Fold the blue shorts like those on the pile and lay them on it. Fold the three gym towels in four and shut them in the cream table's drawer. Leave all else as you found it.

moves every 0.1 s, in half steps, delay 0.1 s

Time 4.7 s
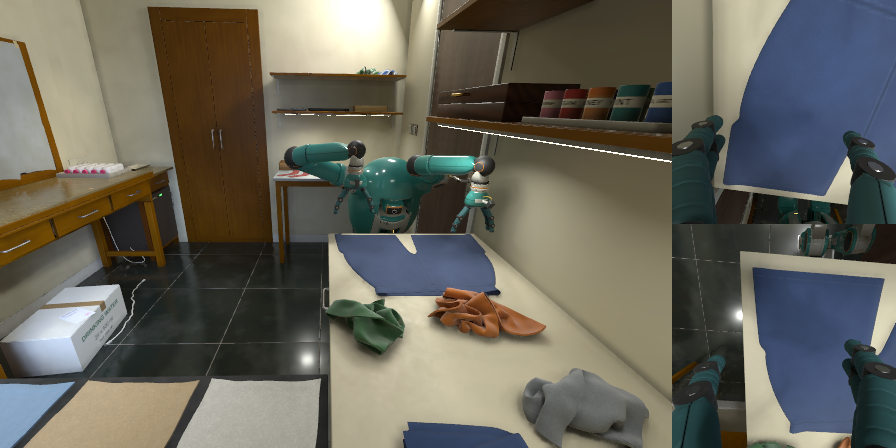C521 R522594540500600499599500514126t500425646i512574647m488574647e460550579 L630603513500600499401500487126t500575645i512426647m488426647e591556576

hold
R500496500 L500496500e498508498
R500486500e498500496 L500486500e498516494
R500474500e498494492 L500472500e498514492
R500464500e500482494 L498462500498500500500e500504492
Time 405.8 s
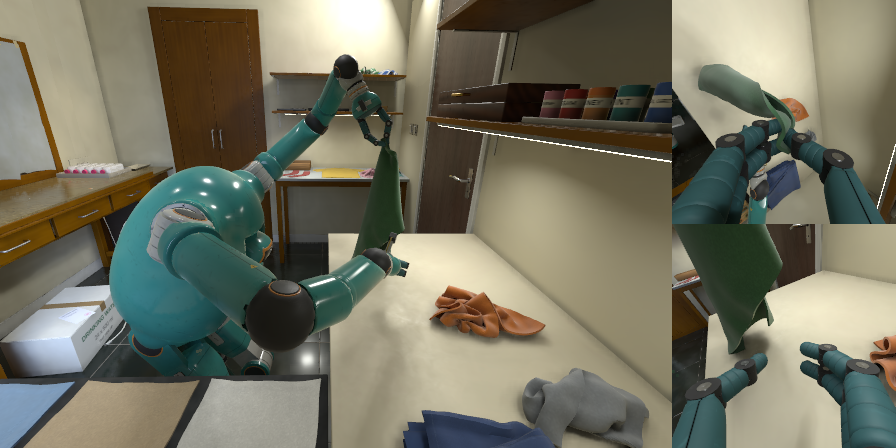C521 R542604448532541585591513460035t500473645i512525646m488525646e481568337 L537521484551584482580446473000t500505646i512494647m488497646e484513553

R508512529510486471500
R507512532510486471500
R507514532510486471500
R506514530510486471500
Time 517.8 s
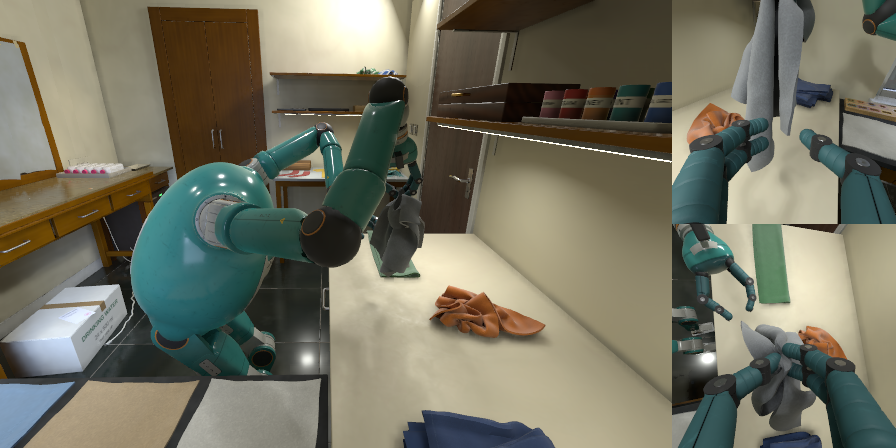C521 R541546427527588538596473494000t500489644i512506646m488507644e498545357 L526584453538526411408500461033t500526646i512475646m488476646e490524564

L510508475
L510506475
L510506475
L506504485
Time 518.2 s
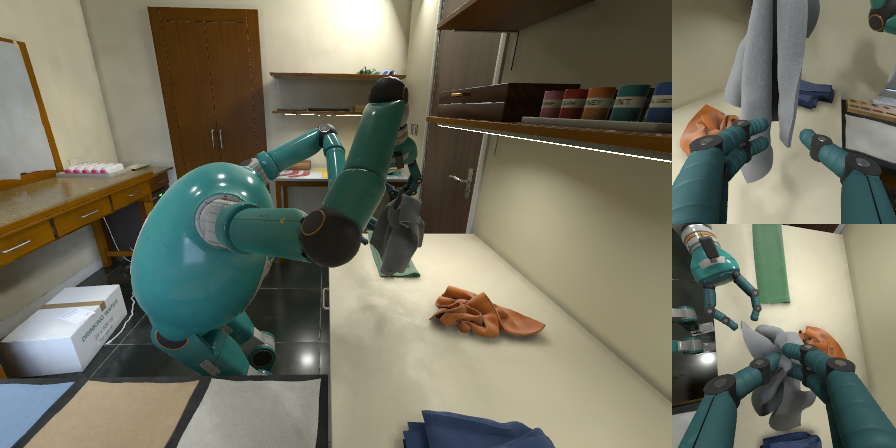C521 R540546427527588538596473494000t500489644i512506646m488507644e498545357 L528586447538526411408500461033t500526646i512475646m488476646e493525558

hold
hold
hold
L503502496t500496500i500504500m500503500
L503502492t500495500i500505500m500504500
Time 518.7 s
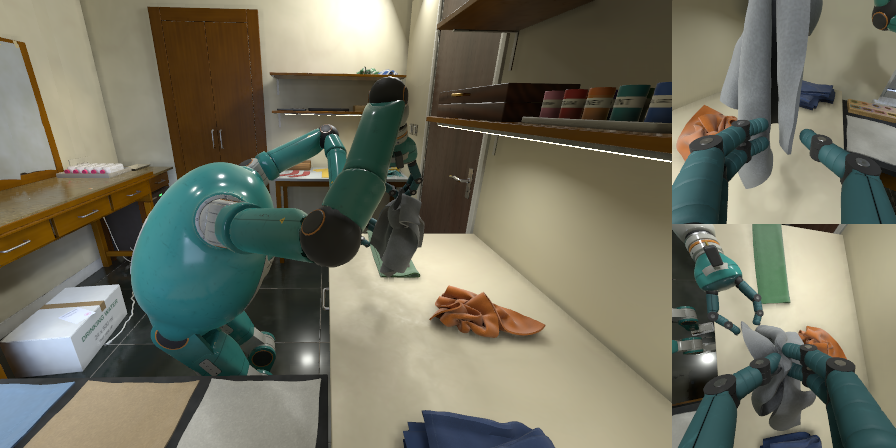C521 R540546427527588538596473494000t500489644i512506646m488507644e498545357 L529586445538526411408500461033t500526646i512475646m488476646e494526556

L503502492t500495500
L503502492t500495500i500505500m500504500
L503502496t500495500i500505500m500504500
Lt500495500i500505500m500504500
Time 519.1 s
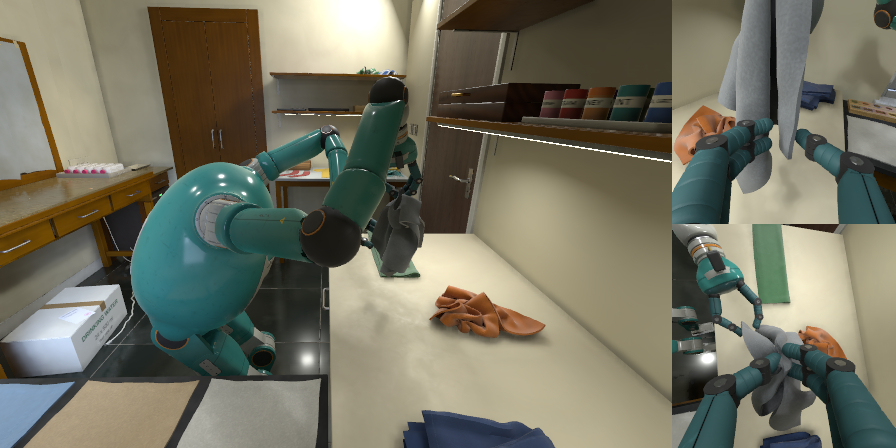C521 R540546427527588538596473494000t500489644i512506646m488507644e498545357 L530587444538526411408500461022t500520646i512481646m488480646e495526554

Lt500495500i500505500m500504500
R500500500 Lt500495500i500505500m500504500
Lt500495500i500505500m500504500
Lt500495500i500505500m500504500
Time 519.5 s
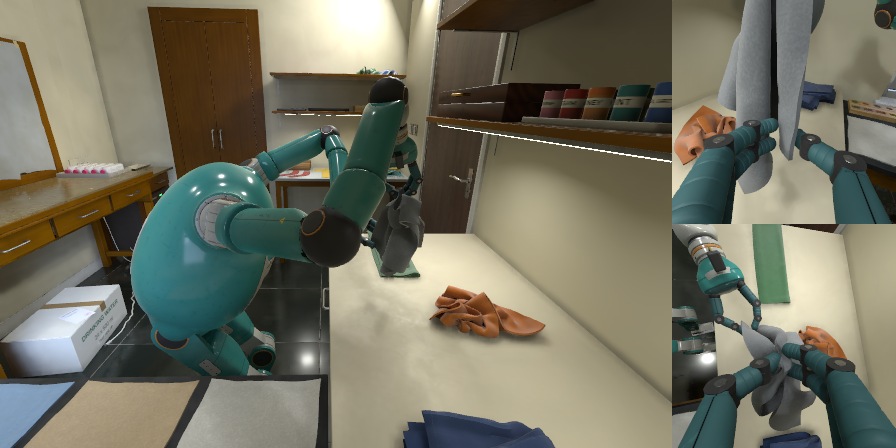C521 R540546427527588538596473494000t500489644i512506646m488507644e498545357 L530587444538526411408500461011t500514646i512487647m488485646e495526554

Lt500495500i500505500m500504500
Lt500495500i500505500m500504500
Lt500495500i500505500m500504500
Lt500495500i500505500m500504500
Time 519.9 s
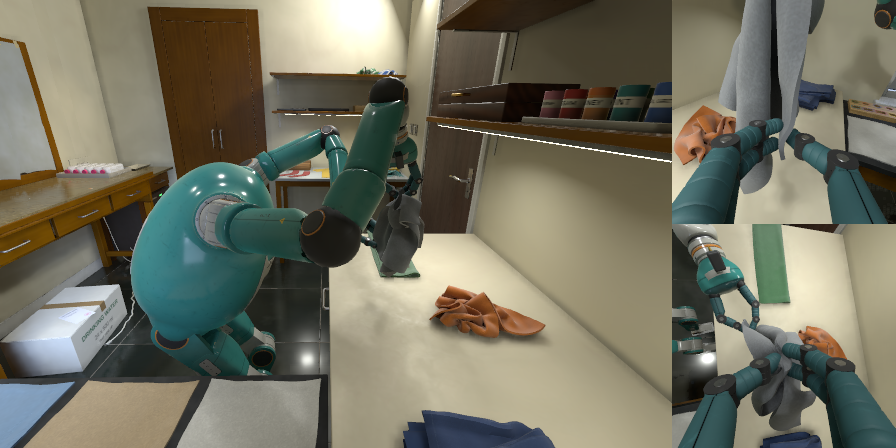C521 R541546427527588538596473494000t500489644i512506646m488507644e498545357 L530587444538526411408500461001t500508646i512492647m488489646e495526554

Lt500494499i500506499m500504500
Lt500494499i500507499m500505500
Lt500498499i500505499m500506500
Li500503498m500507499
Li500503498m500508499
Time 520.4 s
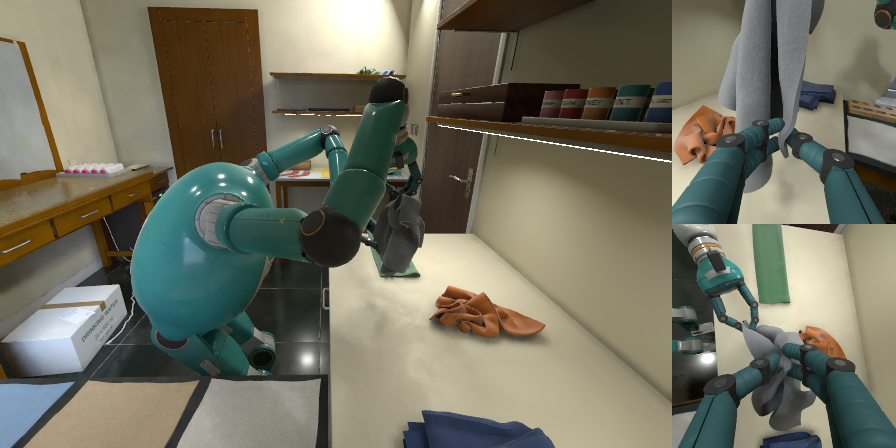C521 R541546427527588538596473494000t500489644i512506646m488507644e498545356 L530587444538526411408500461000t500508647i512493648m488492648e495526554

Lt500490496i500508497m500506497
Lt500479490i500516493m500514493
Lt500470482i500524488m500521488
Lt500468479i500526485m500523486
Lm500522487
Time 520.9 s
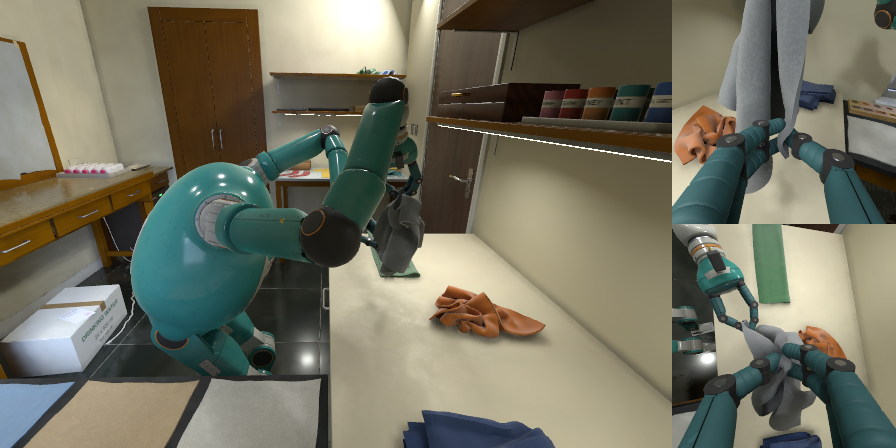C521 R541546427527588538596473494000t500489644i512506646m488507644e498545356 L530587444538526411408500461000t500506646i512494648m488496647e495526554

L500498500t500470480i500525486
R498504498 L501488510506500501500
R497506495 L501476522514500502500
R495508495 L500470528516500500500
R494508497 L500470530516500500500
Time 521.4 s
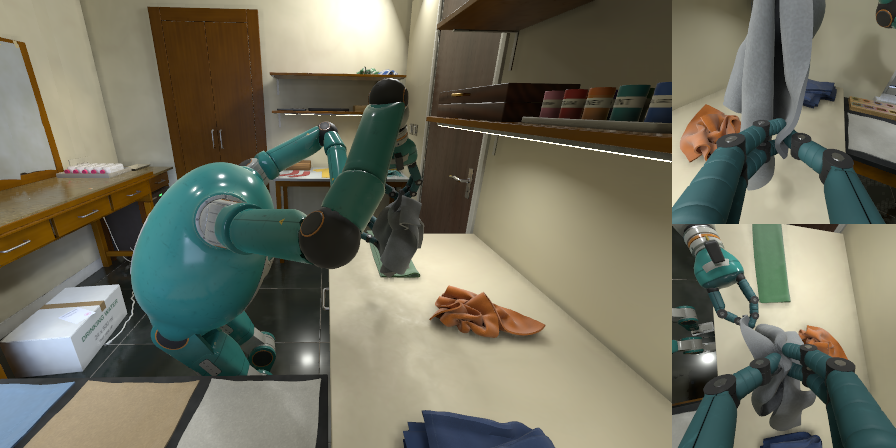C521 R540546426527588538596473494000t500489644i512506646m488507644e498546356 L530585445538529412408501461000t500505646i512494647m488496646e492522555

R495510495 L500470528516500502500
R495508495 L502470529518500503500
R495508495 L502470529518500501500
R497508495 L500468528516500500500
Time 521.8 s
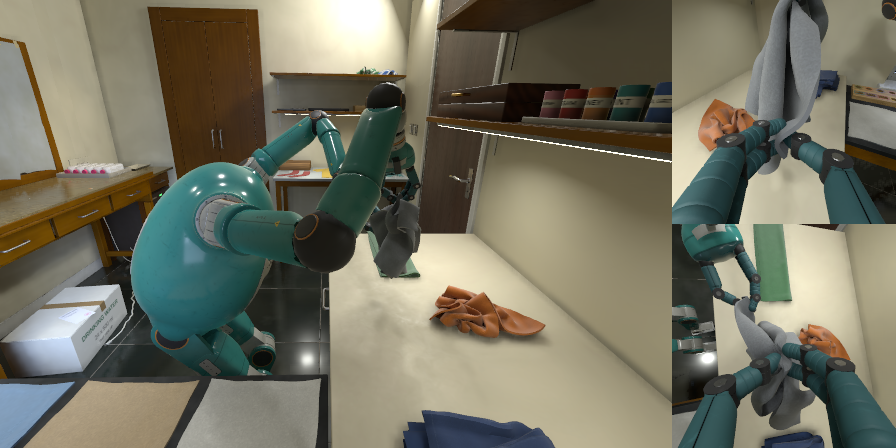C521 R539548425528588538596473494000t500489644i512506646m488507644e496546354 L530578453537541417408505461000t500505646i512494647m488497646e484512558

R497510495 L500470528516500502500
R495508495 L502470527518500503500
R495508495502500500500 L501466520520500499500
R496504497504500503500 L500464514523498495500
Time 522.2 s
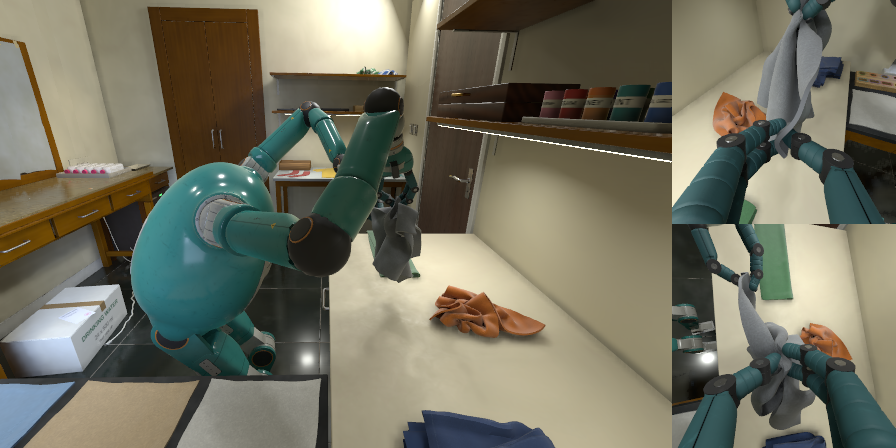C521 R538550424528588538596473494000t500489644i512506646m488507644e494547352 L530572459537552423408509462000t500505646i512495647m488497646e476504561

R496502499504500503500 L499470508521498495500
R498502500504502501500e489496492 L497474506519502497500e474472484
R498504500504502501500 L499476506519502497500e489494504
R498502500504502503500 L503470508521498495500e491496507
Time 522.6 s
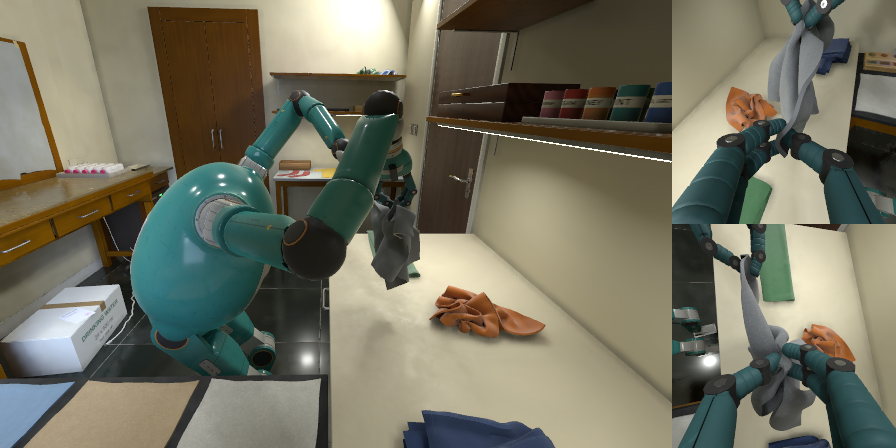C521 R537551424527587540596474493000t500489644i512506646m488507644e492547350 L530565462539562431408518464000t500505646i512495647m488497646e469496557

R496504499504502503500 L503466510523498493500e490494503
R496504499506502501500 L501464508523500493500m500520489e492494501
R496504499 L501464508523500493500e494496499
R496502499504502503500 L501464510523498493500e496496497
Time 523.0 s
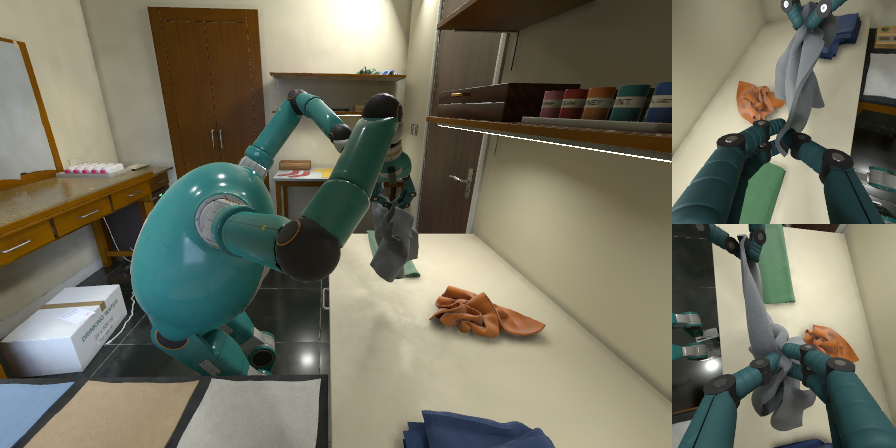C521 R537552424527586543596475490000t500489644i512506646m488507644e490547349 L530558464542570443410528468000t500505646i512495647m488497645e467495558

R496504499506502503500 L499464510525498494500e497496493
R496504499506502503500 L499464510525500494500e499494490
R496504499506500503500 L499466506525500494500e502494486
R493504503508500501500 L502464502523500495500e507496479
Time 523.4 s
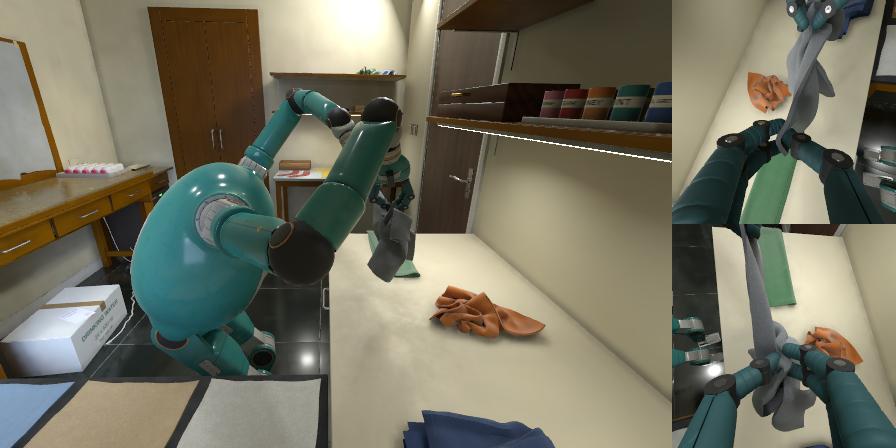C521 R536553424526585545597477488000t500489644i512506646m488507644e488548347 L530552466546576455411537472000t500505646i512495647m488497645e466494557

R491506507512500500500 L503466496522502499500e514498474
R491504507514498500500 L501464492524502500500e517498470
R491504507514498500500 L499462492525502498500e515498466
R491506507514498502500 L501464494523500497500e515500466
